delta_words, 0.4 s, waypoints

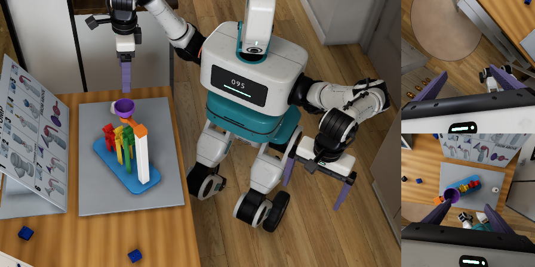R -176 982 1058, -6 100 -1, -17 0 99, 100. L 329 1047 713, 0 100 0, -86 0 50, 128. Base. Camera 1352, 3 76 65, 100 -4 0

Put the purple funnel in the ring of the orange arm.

R left 11 down 9 away 28 tipright 3 L down 1 B500500500
